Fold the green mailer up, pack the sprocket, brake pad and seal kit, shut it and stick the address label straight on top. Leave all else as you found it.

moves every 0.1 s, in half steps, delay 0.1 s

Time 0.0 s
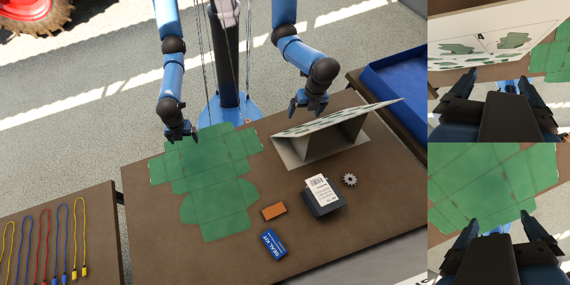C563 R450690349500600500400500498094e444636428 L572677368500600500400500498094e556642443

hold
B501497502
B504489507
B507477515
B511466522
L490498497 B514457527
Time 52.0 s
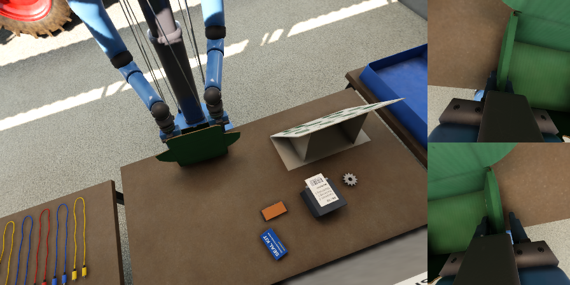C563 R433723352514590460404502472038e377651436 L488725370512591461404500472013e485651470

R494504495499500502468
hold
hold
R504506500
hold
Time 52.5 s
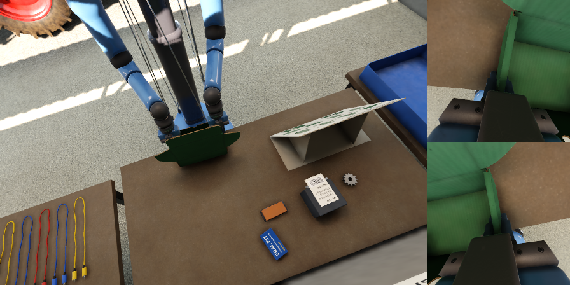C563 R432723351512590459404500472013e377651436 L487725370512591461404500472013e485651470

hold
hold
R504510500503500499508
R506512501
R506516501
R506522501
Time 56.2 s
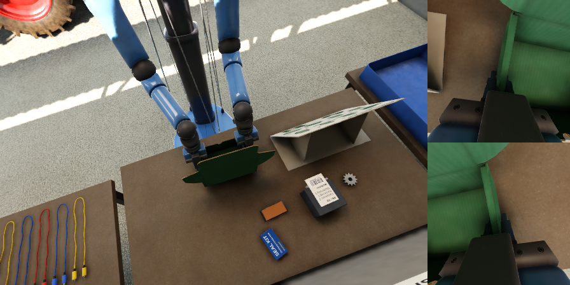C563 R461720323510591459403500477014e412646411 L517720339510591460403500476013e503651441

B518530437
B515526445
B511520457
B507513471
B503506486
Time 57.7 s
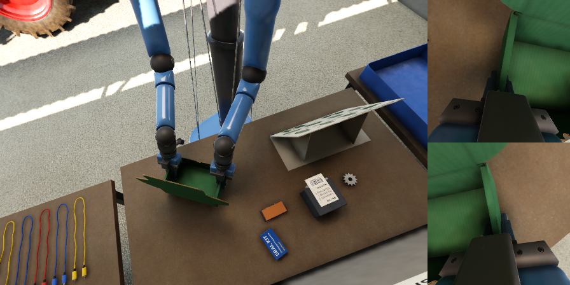C563 R429720320488591460404500529014e429646420 L486720305489591460404500528013e524651402

B502524454
B502517469
B501508484
hold
hold
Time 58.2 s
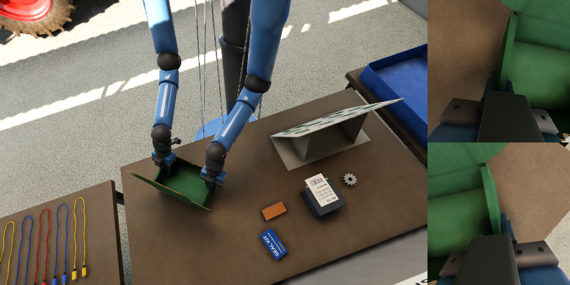C563 R422720322483591462409500541014e436646422 L476720301484591462408500540013e527651391

hold
R501498502
hold
hold
hold
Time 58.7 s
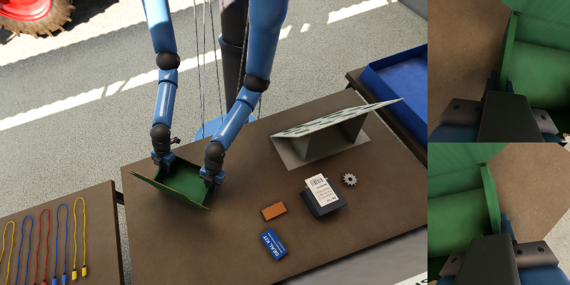C563 R421720323483591462409500541014e436646423 L476720302484591462408500540013e526651391

hold
hold
R499514503500500500500 L499514503500500500500
R500528500 L500528500
R500526500 L500526500
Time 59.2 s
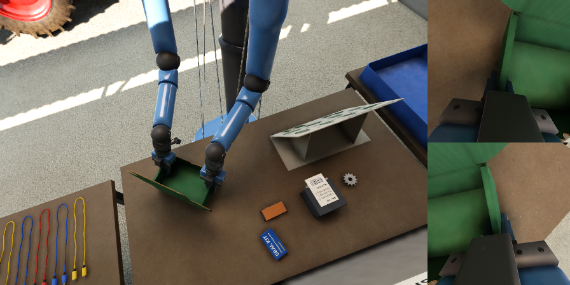C563 R421722323483591462408500540014e436646422 L476722302484591462408500540013e526651391

R500516500 L500516500
R500508500 L500508500
hold
hold
L500500500500500500500
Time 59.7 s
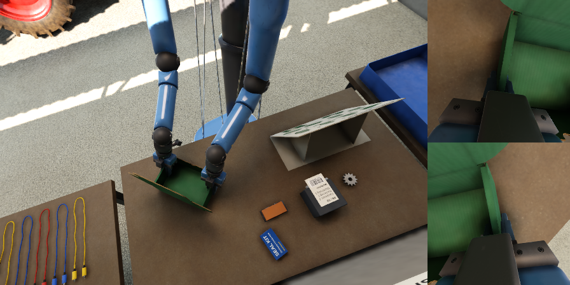C563 R421725323483591462408500540014e436645420 L476725302484591462408500539013e526651390

hold
hold
hold
R501502502498500501538 L500500500500500500540
L500500500500500500540
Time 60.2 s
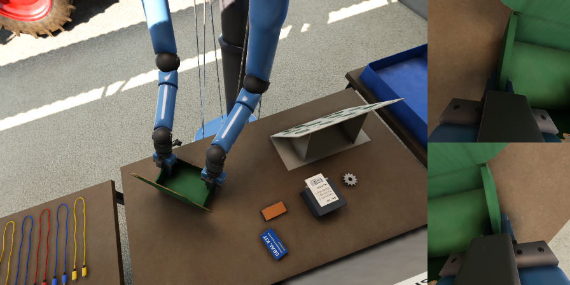C563 R421725323483591462408500540014e436646420 L476725302484591462408500539013e526651390

L500500500500500500540
L500500500500500500540
L500500500500500500540
L500502500500500500540
L500502500498500501532
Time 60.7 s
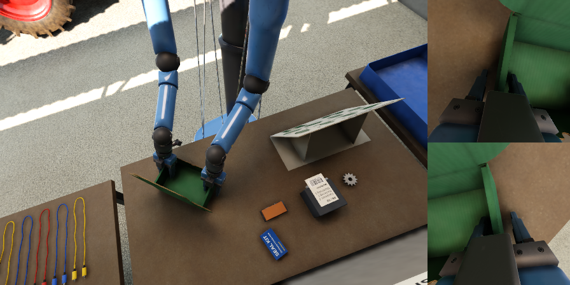C563 R421725323484591462408500540052e436646420 L476725302484591463408500540053e526651390

hold
hold
hold
hold
hold
R501488506 L502488504
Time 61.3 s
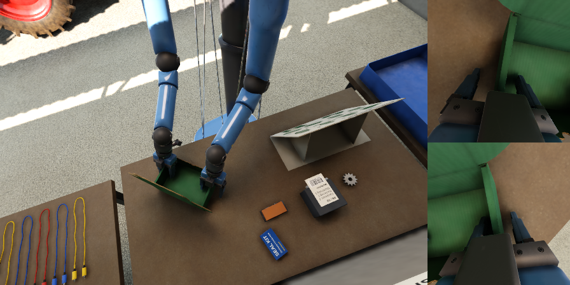C563 R421725323484591462408500540052e436646421 L476725302484591463408500540081e526651390

R506452515 L505452513497500499500
R510420522 L510418522
R507408526498500501500 L516408525498500501500
R495418521496492500500 L530414518498500501500
R471438504492474498500 L559428505497500499500
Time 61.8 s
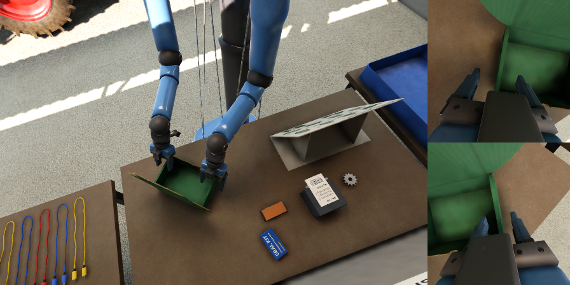C563 R423708327484590460408500539052e436648429 L479708306484591461408500540081e530651396

R447456490486458496500 L584440491497500499500
R434468483484450495500 L597446487497500499500
R433470481484448495500 L603448485
R438468481484446495500 L606448486496498497500
R448470483484446495500 L608448485
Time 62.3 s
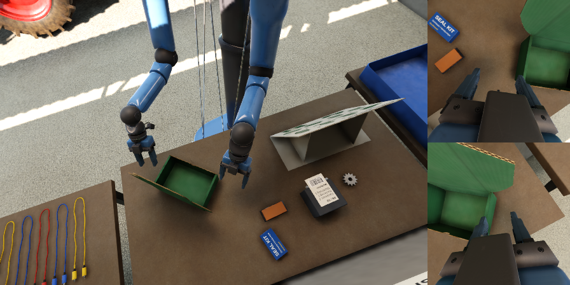C563 R406696324511584446401508492052e429648430 L506690303484590458408502540081e531651405

R458472481482446496500 L606450486496498497500
R469474480483446498500 L605450485496498497500
R481474478485446497500 L607450484
R490476478486446496500 L607448484496498497500
R494476480486446496500 L608448485
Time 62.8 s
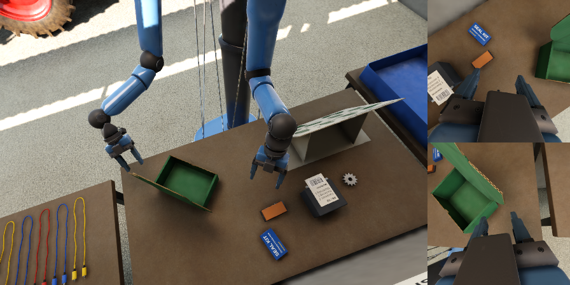C563 R399690319539575446415507448052e419644421 L532678300485589456408504539081e528651401

R497476481484446495500 L608448485498498496500
R497476481484446495500 L608448485498498496500
R496480484487454498500 L605456489
R498488492493474499500 L604472494501498497500
R500498500 L601492503505496497500
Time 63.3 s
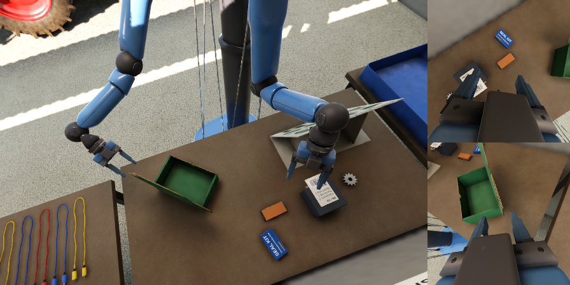C563 R397684314564567461448500415052e405630403 L560665296487588454408506538081e533651386

L595516513512496496500
L590538520516496496500
L587558526520496496500
L584572530524494494500
L581578533526494493500
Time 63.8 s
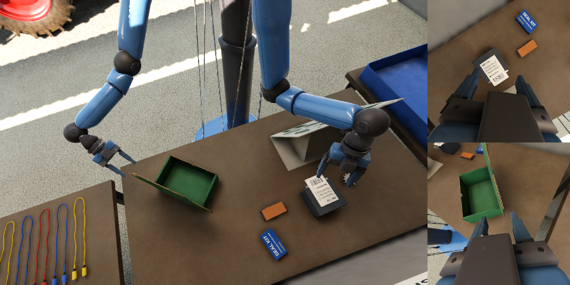C563 R398684315564567462449500414052e404628402 L586674300491594467407504535081e542649377

L581580533524494494500
L584580534524494494500
L585580536526494493500
L582578535526494493500
L581578533526494493500
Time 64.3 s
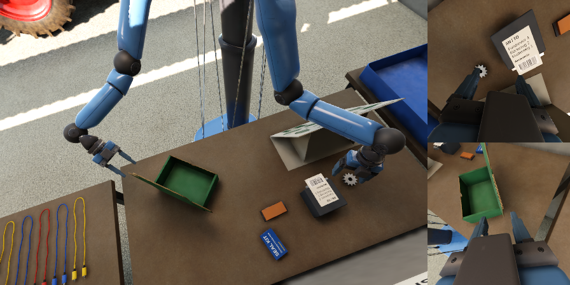C563 R398684315564567462449500414052e404628402 L609697309497599489405500531081e552645372

L583578533523494492500
L570564528520496494500
L536534517512498496500
L509508504
hold
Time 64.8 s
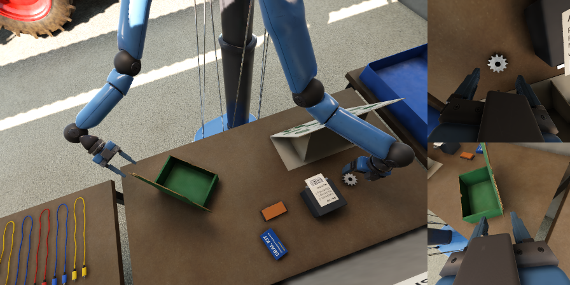C563 R398684314564567462449500414052e404628402 L625712316501600506404499527081e565638364

hold
hold
hold
R503498501 L504502498
hold
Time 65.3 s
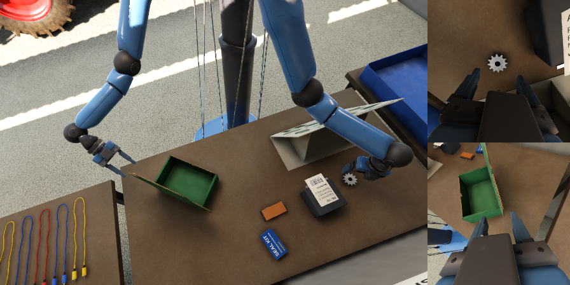C563 R397684315564567462449500414052e404628402 L625712316502600506404500527081e564638364

R501498502
hold
hold
L501522497500500500497
L503546494498500501500
L503550494
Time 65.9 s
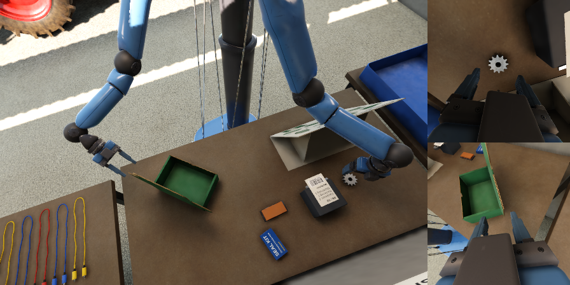C563 R398684315564567462449500414052e404629402 L625714316501600506404500527081e565637363

L504542495497500499500
L503534496
L500526500
L500522500
L501522502
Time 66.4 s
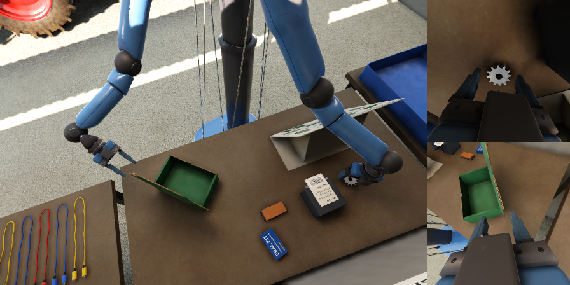C563 R398684315564567462449500414052e404629402 L626725314501600505404500527078e570633359

L501514502
hold
hold
hold
hold
hold
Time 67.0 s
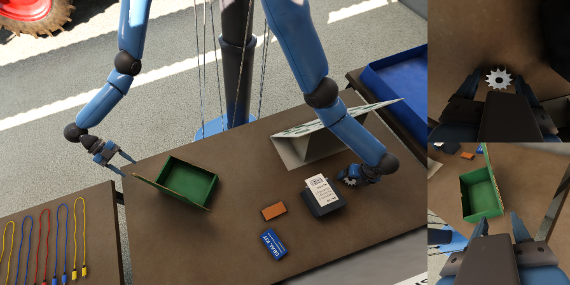C563 R398684315564567462449500414052e404629402 L626728315501600504404500527078e571632358

hold
L499498503
hold
L500498500
hold
hold
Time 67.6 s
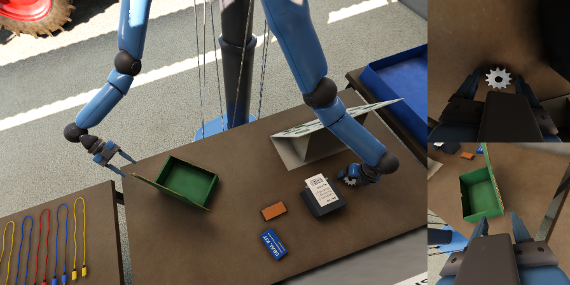C563 R398684315564567462449500414052e404629402 L626728315501600504404500527078e571632358

L500500500500502500460
L500500500500502500460
L500500500500500500460
L500500500500500500460
L500498500500500500460
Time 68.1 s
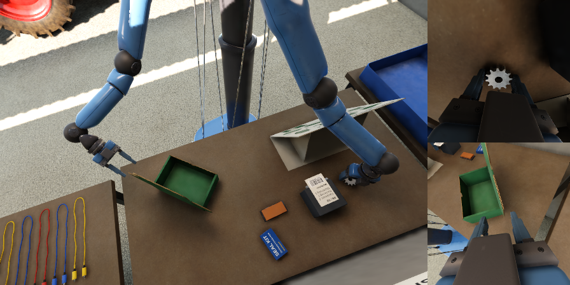C563 R398684315564567462449500414052e404629402 L626728315501600504404500528054e571632358

L500498500500500500490
L502482499500500500490
L500452500500500500490
L490424498
L472404495504504503500
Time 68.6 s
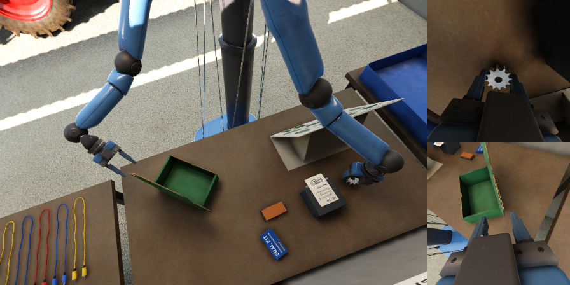C563 R398684315564567462449500414052e404629402 L625719314501600504404500528053e566637362

L456396490505506504500
L445396486505506504500
L432404484502502504500
L421416483495494503500
L409430483486484503500
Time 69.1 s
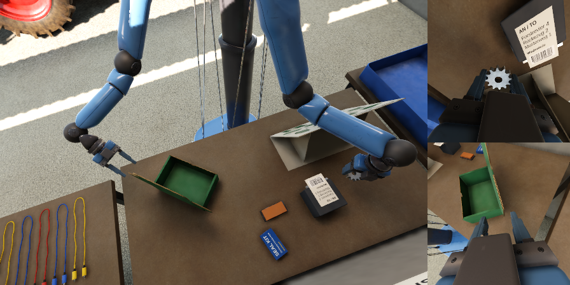C563 R398684315564567462449500414052e404629402 L609692311499600505405498530053e555643366

L398442484477476503500
L389450484471470504500
L385452484468468504500
L387454484468466504500
L387456484468466504500
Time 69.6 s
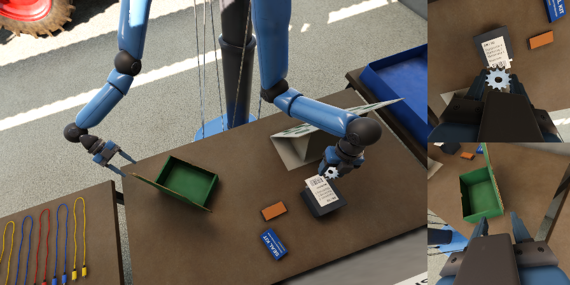C563 R398684315564567462449500414052e404629402 L583679307499598481400501506053e541649377

L386456482465466503500
L389454483465466503500
L389458484470470503500
L389468487476476502500
L389486492485486501500
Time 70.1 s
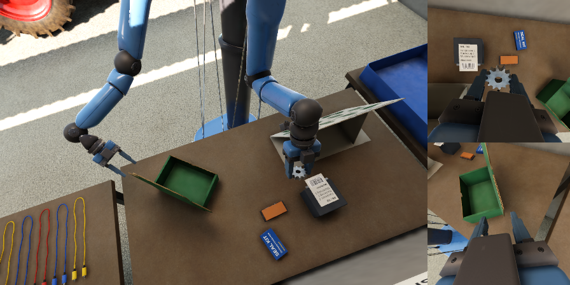C563 R398684315564567462449500414052e404629402 L552668303508589455403497476053e528651397

L386504495494498501500
L388524499504510500500
L388540503515520499500
L387550506522526499500
L386554507524530498500
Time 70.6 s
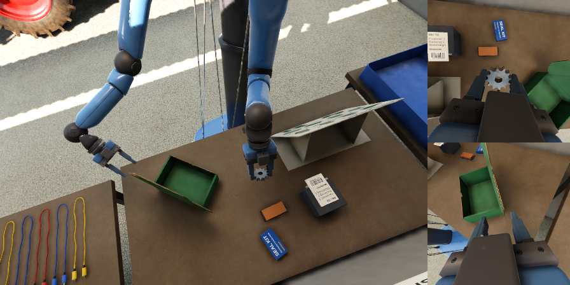C563 R398684315564567462449500414052e404629402 L519674304506591459401499484053e530651400

L386556507526530497500
L387556509526530497500
L389554509526530497500
L388554510526530497500
L387554509526530497500
